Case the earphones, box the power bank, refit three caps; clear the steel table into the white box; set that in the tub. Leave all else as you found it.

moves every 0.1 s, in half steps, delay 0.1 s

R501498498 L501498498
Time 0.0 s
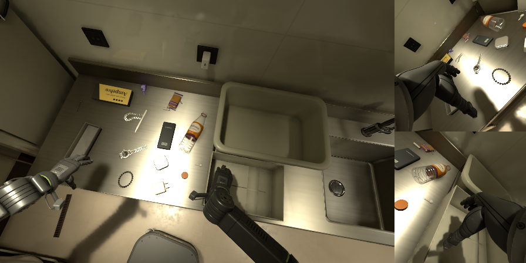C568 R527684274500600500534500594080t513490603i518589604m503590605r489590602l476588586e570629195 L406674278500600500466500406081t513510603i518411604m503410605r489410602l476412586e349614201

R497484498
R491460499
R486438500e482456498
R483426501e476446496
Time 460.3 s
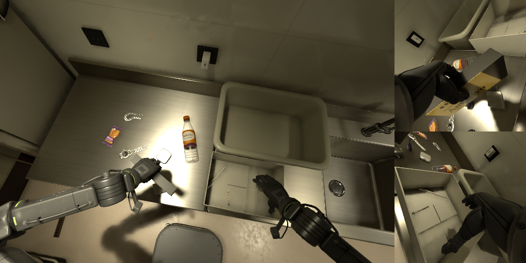C568 R567673260500600499466501594080t513482600i518596601m504596602r489596599l476594581e629636186 L469674277500600500436500423026t513477604i518438605m504438604r490438601l477429592e384622230

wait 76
Lt502474490
hold
hold
Lt501474490
hold
hold
hold
hold
hold
hold
hold
hold
hold
hold
hold
hold
hold
hold
hold
hold
hold
hold
Lt500474490
Li500515496
hold
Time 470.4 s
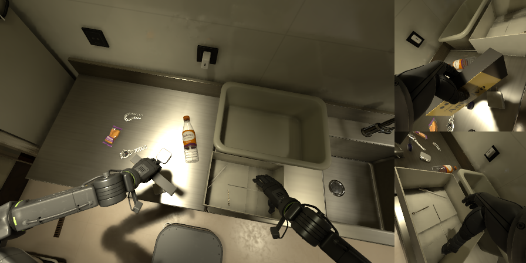C568 R567673260500600499466501594080t513482600i518596601m504596602r489596599l476594581e629636186 L469674277500600500436500423026t513477604i518438605m504438604r490438601l477429592e384622230

Lt501474490
Li499515496
hold
hold
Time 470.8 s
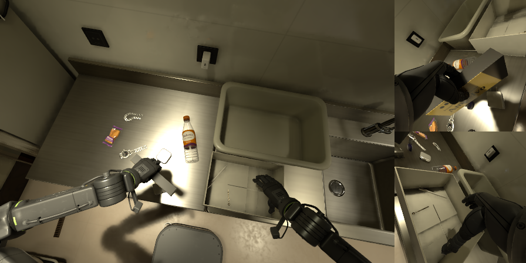C568 R567673260500600499466501594080t513482600i518596601m504596602r489596599l476594581e629636186 L469674277500600500436500423026t513477604i518438605m504438604r490438601l477429592e384622230

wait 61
Li500515496
hold
hold
hold
hold
hold
hold
hold
hold
hold
R525498483500506500500 L521488504492488497500
R553496470500512500500 L544480510483476493500
R586496454500520500500 L562474515477466492500
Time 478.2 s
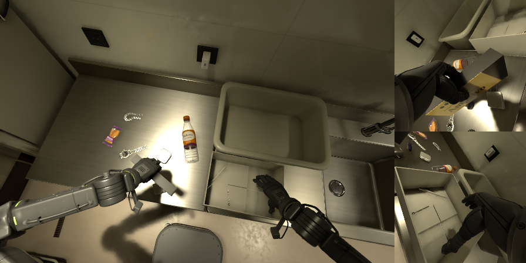C568 R568673259500600499467501594080t513482600i518596601m504596602r489596599l476594581e630635182 L470673278501600497438498421026t513477604i518438605m504438604r490438601l477429592e386621233

R607494444500524500500 L571470516473462490500
R619494437500528500500 L573470517473460490500
R622492435500528500500 L573470517472460488500
R622492435500530500500 L573470517472460488500
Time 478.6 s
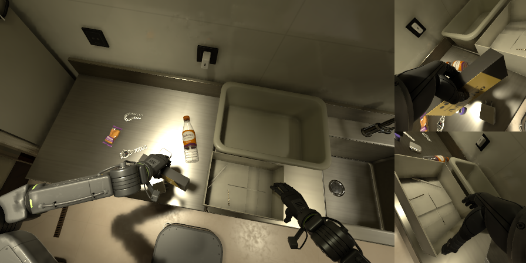C568 R585673251500600499480501598080t513482600i518596601m504596602r489596599l476594581e630624162 L481669280508598483456489411026t513477604i518438605m504438604r490438601l477429592e396617245

R624492436501530498500 L573470517472460488500m500509496e567474554
R624492436501530498500e462444398 L574474515472458488500e568474550
R621494436501528498500e460454411 L573476513472458488500e568478545
R609494440500526500500e464466428 L575480509472458488500m500509497e571482542
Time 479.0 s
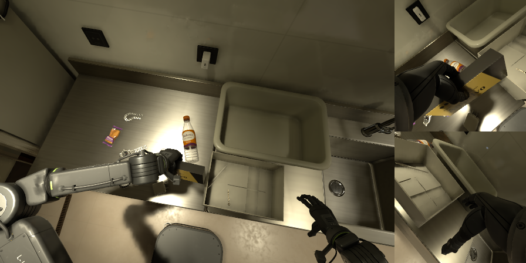C568 R605672241500600500496500600080t513482600i518596601m504596602r489596599l476594581e625614144 L494665283519594471476476406026t513477604i518438605m503438603r490438601l477429592e407613253

R591494450500522500500 L576482505472460488500
R558494467 L578488499473460490500
R529496481 L578492494473460490500
L579494493472460488500
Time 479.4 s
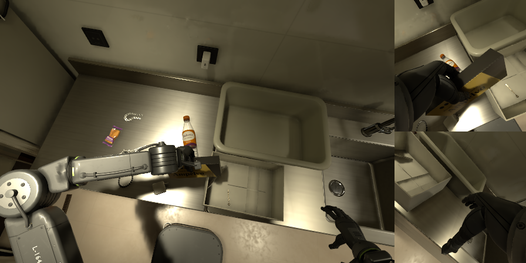C568 R619671234500600500507500600080t513482600i518596601m504596602r489596599l476594581e621611137 L507662284532587462495461408026t513477604i518438605m503438603r490438601l477429592e419611259

L580496491472458488500
L582496489472458488500
L580496488472458488500e570498520
L580496488472460488500
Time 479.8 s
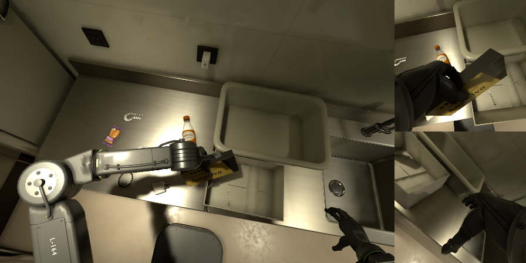C568 R620671233500600500508500600080t513482600i518596601m504596602r489596599l476594581e621611137 L519662283545579458511449415026t513477604i518438605m503438603r490438601l477429592e427612263

L581498486472460488500
R498498499 L582500485472460488500
L583502480472458488500
L583506476472458488500t500474490
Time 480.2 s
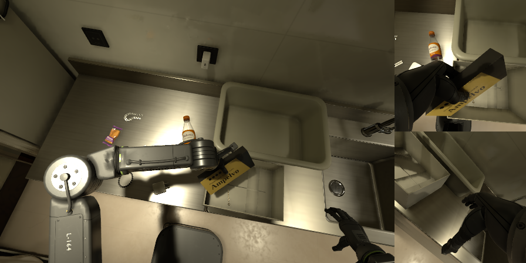C568 R620671233500600500508500600080t513482600i518596601m504596602r489596599l476594581e621611137 L533661281559569458525435428026t513477604i518438605m503438603r490438601l477429592e439612266

L585508470472458488500
L587512467473460487500
L588514462473460487500t501474490e571516501
L589516460472460488500e573516498
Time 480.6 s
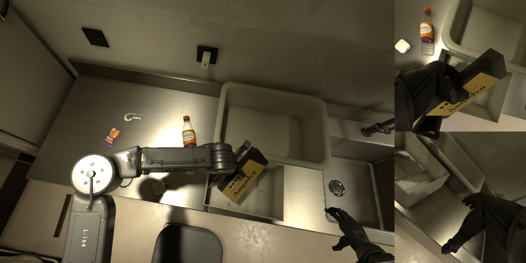C568 R620671233500600500508500600080t513482600i518596601m504596602r489596599l476594581e621611137 L548663277572559463535423447026t513477604i518438605m503438603r490438601l477429592e450615267

L589516460472460488500e575514495
L590518459472458488500
L589524460472460488500
L580536467476466489500
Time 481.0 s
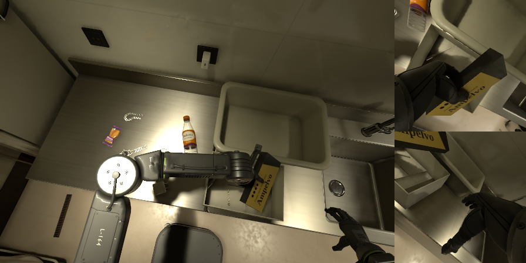C568 R620671233500600500508500600080t513482600i518596601m504596602r489596599l476594581e621610137 L565666271584547473540413472026t513477604i518438605m503438603r490438601l477429592e465619266

L564546475481474492500
L542538484489484495500
hold
hold
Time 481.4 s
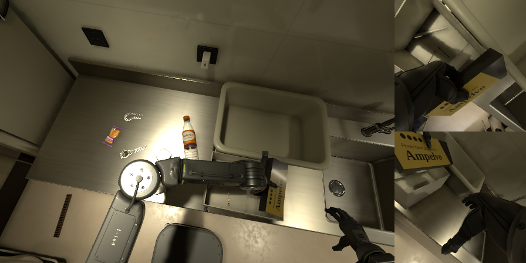C568 R620671233500600500508500600080t513482600i518596601m504596602r489596599l476594581e621610137 L575672267589542480540409486026t513477604i518438605m503438603r490438601l477429592e472623265

hold
hold
hold
hold
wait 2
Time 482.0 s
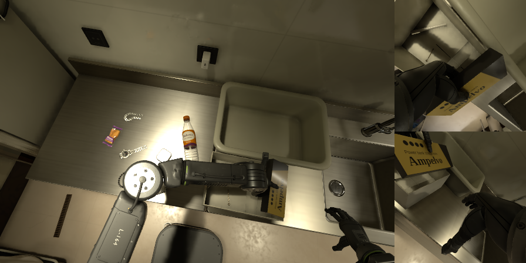C568 R620671233500600500508500600080t513482600i518596601m504596602r489596599l476594581e621610137 L576673267589542481540409487026t513477604i518438605m503438603r490438601l477429592e473624265

R494498498
hold
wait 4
Lm501508498
hold
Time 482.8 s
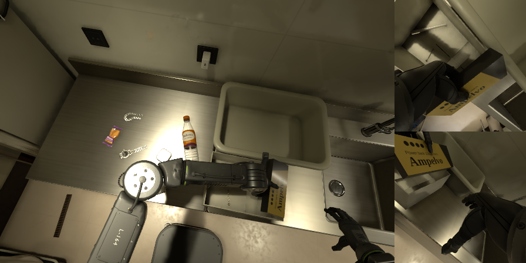C568 R620671233500600500508500600080t513482600i518596601m504596602r489596599l476594581e621610137 L576673267589542481540409487026t513477604i518438605m503438603r490438601l477429592e473624265

hold
hold
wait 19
L495512497499502497500
L493526496498504496500t502474490
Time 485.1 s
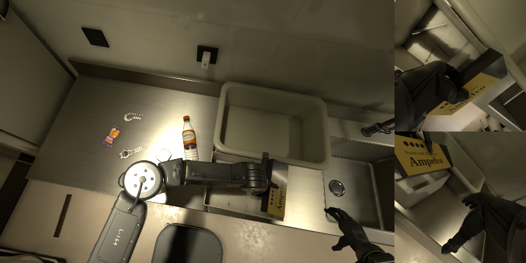C568 R620671233500600500508500600080t513482600i518596601m504596602r489596599l476594581e621610137 L576673267589542481540409487026t513477604i518438605m504438604r490438601l477429592e473624265

L493546496
L494558498
L495570497t501474490
L497576498e511540495
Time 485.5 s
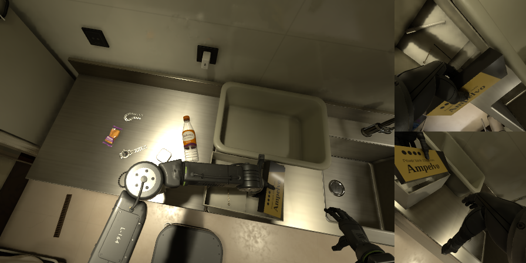C568 R620671233500600500508500600080t513482600i518596601m504596602r489596599l476594581e621610137 L576680267589540479538408487026t513477604i518438605m504438604r490438601l477429592e472628265

L497580498e507548493
L497580498e507564490
L497572498e499572487
L497560498e500570486
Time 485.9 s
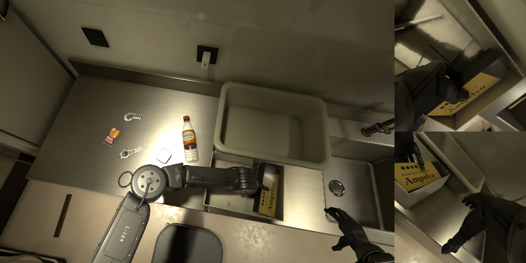C568 R620671233500600500508500600080t513482600i518596601m504596602r489596599l476594581e621610137 L576694267589540479538408487026t513477604i518438605m504438604r490438601l477429592e473636264

L497546498e497558486
L497534498e501546488
L497528498e501538488
L498524496e502532489
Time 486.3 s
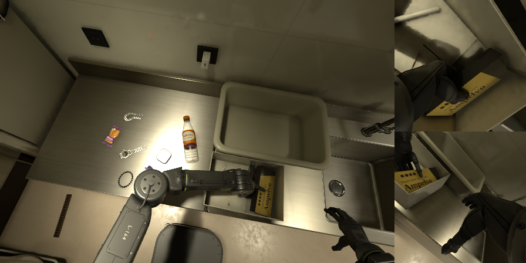C568 R620671233500600500508500600080t513482600i518596601m504596602r489596599l476594581e621610137 L575702267589540479538408487026t513477604i518438605m504438604r490438601l477429592e473646262

L497516498
hold
Li499516496
hold
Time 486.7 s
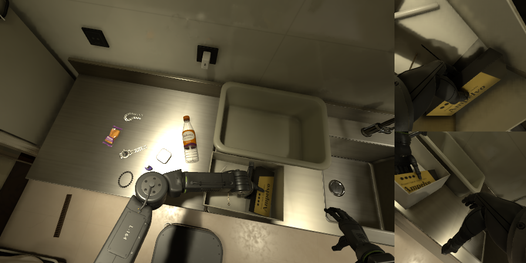C568 R620671233500600500508500600080t513482600i518596601m504596602r489596599l476594581e621610137 L575704267589540479538408487026t513477604i518438605m504438604r490438601l477429592e473650261

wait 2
Lt501480493i500512497m500506498r501503500
Lt500493498i500504499m500502499r500501500
Lt500501500i500499500m500499500r500499500
Lt500501500i500499500m500499500r500499500l500498500
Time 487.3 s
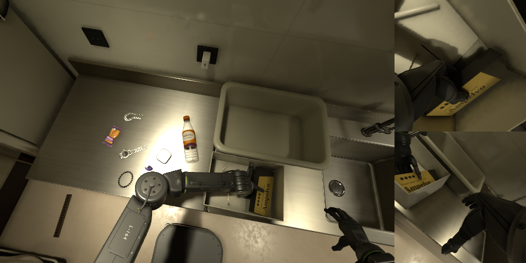C568 R620671233500600500508500600080t513482600i518596601m504596602r489596599l476594581e621610137 L575704267589540479538408487028t513478604i517437605m503437604r490437601l477429592e473650261

Lt500502500i500499500m500499500r500498500
Lt500502500i500498500m500498500r500498500l500497500
L498498499t500507500i500495500m500494500r500494500l500495499
Lt500509500i500494500m500492501r500494500
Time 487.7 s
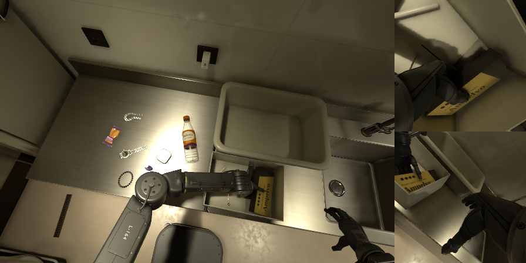C568 R620671233500600500508500600080t513482600i518596601m504596602r489596599l476594581e621610137 L575704267589540479538408487033t513480604i517434605m503434604r490435601l476426592e473650261

Li500494500m500492501r500494501l500498499
Lm500495501l500501500
Lm500500501r500498501
Li501500500
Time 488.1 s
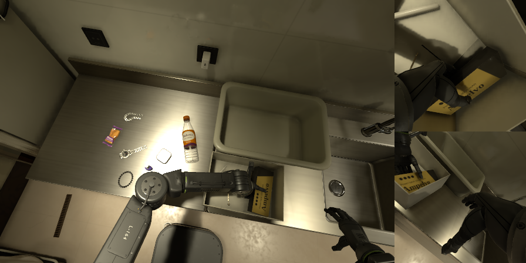C568 R620671233500600500508500600080t513482600i518596601m504596602r489596599l476594581e621610137 L575704267589540479538408487049t513488604i517427605m503426605r490427602l476424591e473650261

L496498499m500502500r500501500
L481496504i501501501l501500500
L463494509i500502501m500502500l501501501
L449490512i500503500r500501500l501500500
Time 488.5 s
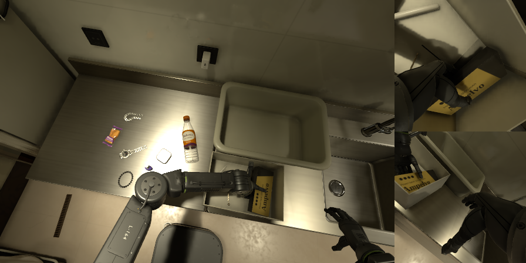C568 R620671233500600500508500600080t513482600i518596601m504596602r489596599l476594581e621610137 L574704267589540479538408487049t513489604i518426606m503427605r490427602l477424591e471650262

L443484513503504499500m500502500l500501500
L443460513507510500500r500501500l500502500
L449436512513518499500i499501500r500502500l499503500
L456424509517528499500i499502500m500501500r500503500l500504500e458448520
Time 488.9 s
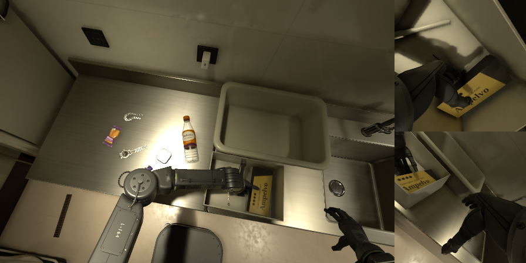C568 R620671233500600500508500600080t513482600i518596601m504596602r489596599l476594581e621610137 L566701269589540478537409484047t513489604i518429605m503429605r490428602l477426591e462647264

L461424508522536500500i500503500m500502500r500504500l500503500e465446517
L467432507526540500500m500503500l500502500e472454513
L471442507527542499500e475460509
L472448506529542500500e478466507
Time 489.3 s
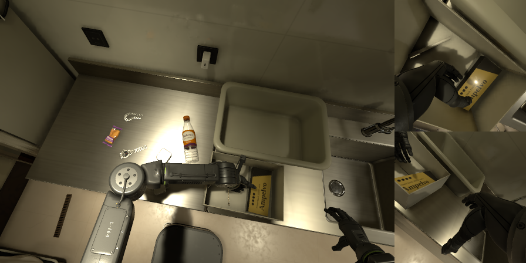C568 R620671233500600500508500600080t513482600i518596601m504596602r489596599l476594581e621611137 L560689271583544467533412466045t513489604i518432605m503431605r490432602l477430591e456639267

L474452507529542500500e479468506
L472452506529542500500e482470505
L474452507527542499500e481470504
L473454504527542499500
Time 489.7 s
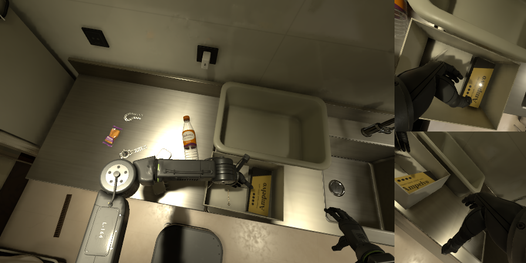C568 R620671233500600500508500600080t513482600i518596601m504596602r489596599l476594581e621611137 L555682271574550456522419446044t513489604i518432605m503432605r490432602l477430591e453634268

L472454506529542500500
L469460503529544500500
L463464505529544500500
L459472504527542499500
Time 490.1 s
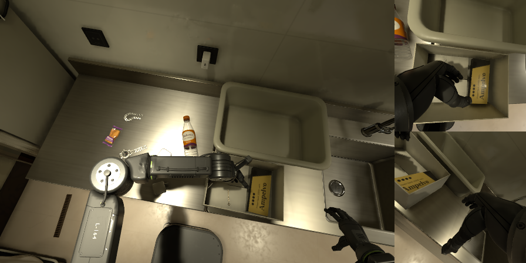C568 R620671233500600500508500600080t513482600i518596601m504596602r489596599l476594581e621610137 L551675272563558448507429430044t513489604i518432605m503432605r490432602l477430591e449630268

L457474503527542499500
L457476503529542500500
L456478502529542500500
L456480502529542500500
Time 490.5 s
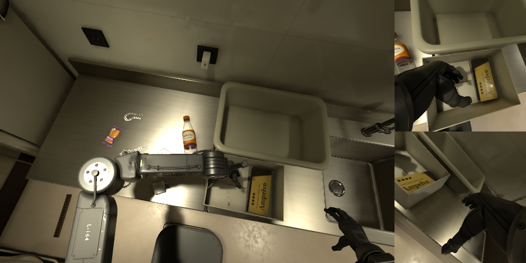C568 R620671233500600500508500600080t513482600i518596601m504596602r489596599l476594581e621610137 L544671273550566444489441420044t513489604i518432605m503432605r490432602l477430591e443628268

L455480503529542500500
L455478503529542500500e463484495
L456478502526540500500e466484494
L468484501519530501500e474486495
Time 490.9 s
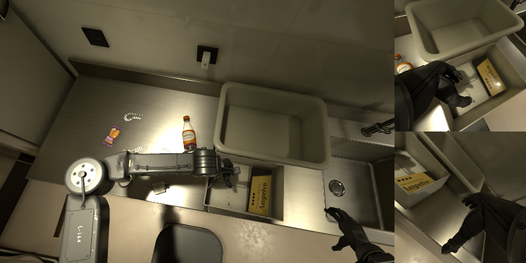C568 R620671233500600500508500600080t513482600i518596601m504596602r489596599l476594581e621610137 L537669273538574445473453416044t513489604i518432605m503432605r490432602l477430591e438626267

L481492499
hold
hold
hold
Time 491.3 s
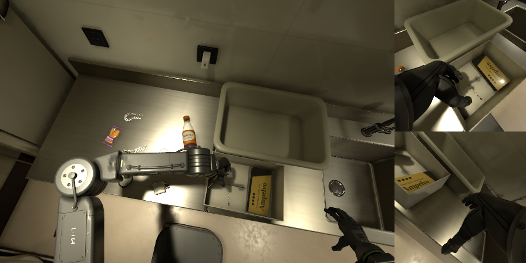C568 R620671233500600500508500600080t513482600i518596601m504596602r489596599l476594581e621611137 L533667274531579447462459417044t513489604i518432605m503432605r490432602l477430591e435624266

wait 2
L497498498
L494498498
hold
L494500498
hold
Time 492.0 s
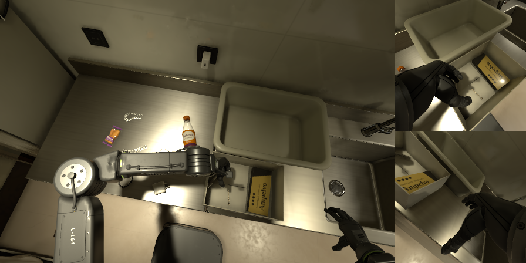C568 R620671233500600500508500600080t513482600i518596601m504596602r489596599l476594581e621611137 L533667274531579447462459417044t513489604i518432605m503432605r490432602l477430591e434624266

L497500498
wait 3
Lt500504501i499495501m500508497r500503499
Lt499511501i497488501m500519487r500518492l502511500
Lt500518500i496482499m501527471r501530476l504529490
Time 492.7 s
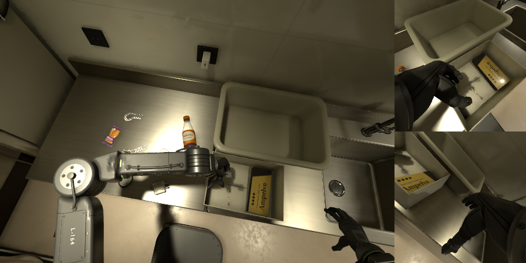C568 R620671233500600500508500600080t513482600i518596601m504596602r489596599l476594581e621611137 L533667274531579447462459417046t513491605i517429606m503436604r490434602l477430592e434624266

Lt500517498i496485497m502523462r502530463l505535473
Lm501512475r502516463l503525461
Ll501509469
Lm500501495l500501487
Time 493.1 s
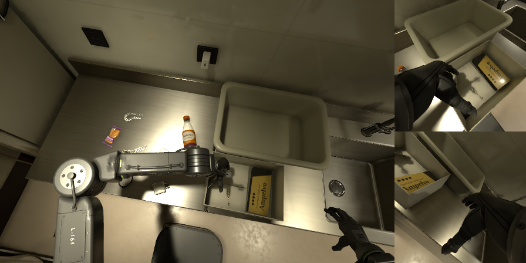C568 R620671233500600500508500600080t513482600i518596601m504596602r489596599l476594581e621611137 L533667274531579447462459417059t513509603i513412604m505463567r492467559l482468555e434624266

Lt500501500i500499500r500500497l501500496
Ll501499498
Lt500498501i500501501
L481500499503506499500t500491500i499511499
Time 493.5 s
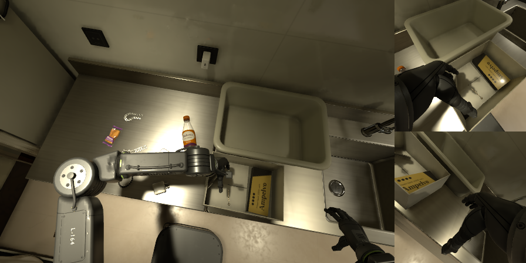C568 R620671233500600500508500600080t513482600i518596601m504596602r489596599l476594581e621611137 L533667274531579447462459417060t513510603i513411604m505464563r492467556l482467551e434624266

L458502501508512498500t500489496i500518490
L423506507516524498500t500489494
R497496498 L391510509521534497500i501510489
L367514513526542498500i501510495
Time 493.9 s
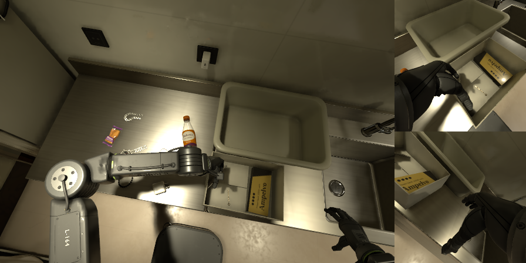C568 R620671233500600500508500600080t513482600i518596601m504596602r489596599l476594581e621611137 L523668275526582450453465419032t516491603i513430594m505464563r492467556l482467550e425626264

L352518513527544499500i501510498e382514443
L348520512529546500500t499504490i500506499e379508432
L348524512531548501500t499500488i500505500
L348526512531548501500t500492491i500504500
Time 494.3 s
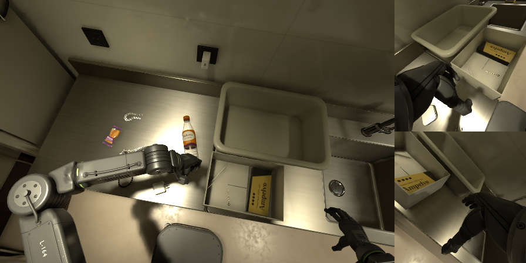C568 R620671233500600500508500600080t513482600i518596601m504596602r489596599l476594581e621610137 L502671277517589457436477427031t513495598i514439591m505464563r492467556l482467550e410628256

L348528512530550498500t501489494
L347532514530548498500t501490497
L348536512529548500500t500495499i500501500
L349540510531548501500t500498500
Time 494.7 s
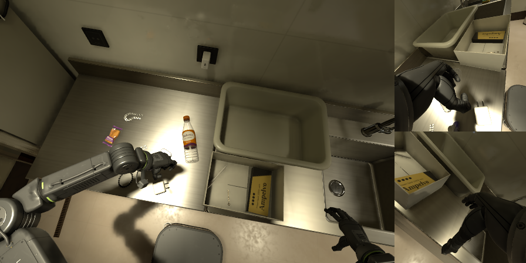C568 R620671233500600500508500600080t513482600i518596601m504596602r489596599l476594581e621611137 L474677280507595471416490446017t514483591i514442592m505464563r492467556l482467550e390631239

L351546511531550501500t500498500
L354554511532550499500t501496500
L361564511532550499500t500498500i500501500
L377578508531546501500t500495499i501506498m500500498r500500499l500500499
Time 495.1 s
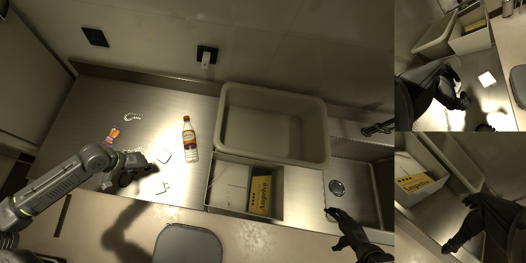C568 R620671233500600500508500600080t513482600i518596601m504596602r489596599l476594581e621611137 L454684282502599484406496466014t514480591i514443592m505464563r492467556l482467550e384632229

L403592505529542500500t500498500i500501500m500499500l500501500
L436596503522532500500t501495498i501505498m500500499l500500499
L464594500513520502500t501500500i500497500m500500501l500500501e504512508
L484572499e507510512
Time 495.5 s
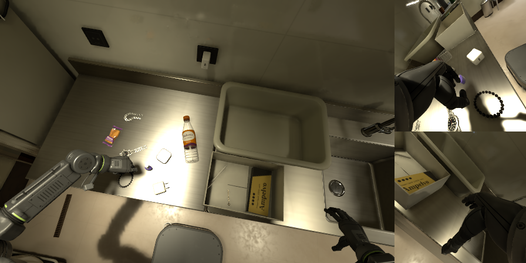C568 R620671233500600500508500600080t513482600i518596601m504596602r489596599l476594581e621611137 L439699284501600498401501487009t514476590i515446591m505464562r492467555l482467550e381633222

L494542498t500502501i499497501r500500501
hold
hold
Ll500500499
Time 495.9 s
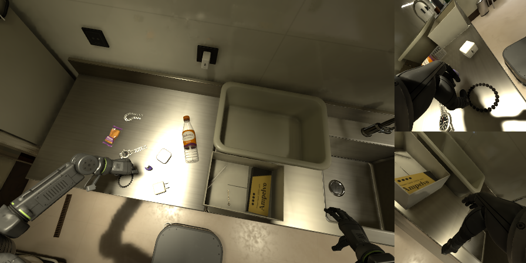C568 R620671233500600500508500600080t513482600i518596601m504596602r489596599l476594581e621611137 L437706284500600500401500489012t515478590i514443591m505464562r492467556l482467551e381635224

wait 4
L503498499
hold
hold
hold
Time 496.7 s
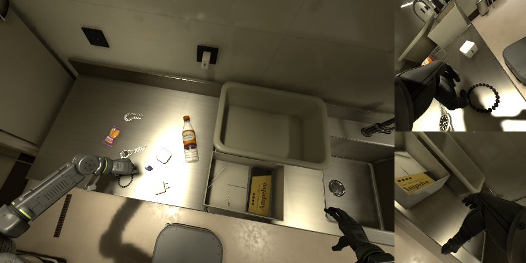C568 R620671233500600500508500600080t513482600i518596601m504596602r489596599l476594581e621611137 L438706284500600500401500489012t514478590i514443591m505464562r492467556l482467550e382635224

L499502497
L502522494
L505544489501498498500
L507560490
L503560492
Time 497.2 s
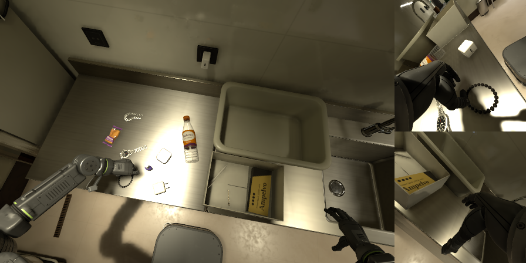C568 R620671233500600500508500600080t513482600i518596601m504596602r489596599l476594581e621611137 L438710283500600500401500489012t514478590i514443591m505464562r492467556l482467550e382636225

L502544497
L499524497
hold
hold
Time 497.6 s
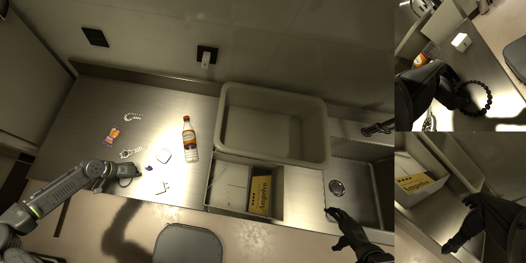C568 R620671233500600500508500600080t513482600i518596601m504596602r489596599l476594581e621611137 L439717283500600500401500489012t514478590i514443591m505464562r492467556l482467550e383638226

hold
Lt500497500i500503500
Lt500495500i501505500
hold
Li501505500
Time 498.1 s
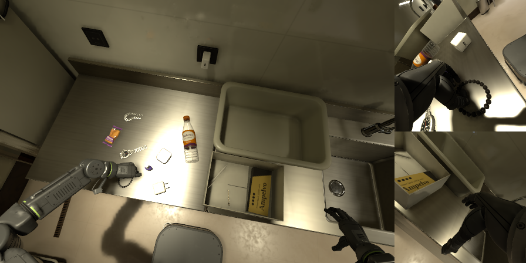C568 R620671233500600500508500600080t513482600i518596601m504596602r489596599l476594581e621611137 L439717283500600500401500489007t514475590i515446591m505464562r492467556l482467550e383638226

Li500505500
Lt500499500i500505500
Lt500498500i500505500
Lt500498500i501505500
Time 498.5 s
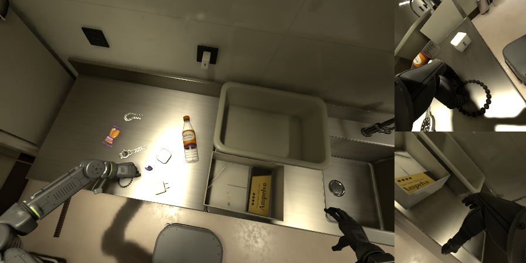C568 R620671233500600500508500600080t513482600i518596601m504596602r489596599l476594581e621611137 L439717283500600500401500489002t515472590i515452592m505464562r492467556l482467550e383638226

Lt500496500i501505500
Lt500500499i500501499
Lt500496498i500503498m500499499r500499498l500500499
Lt501493496i501506496m500500497r500500497l500500498
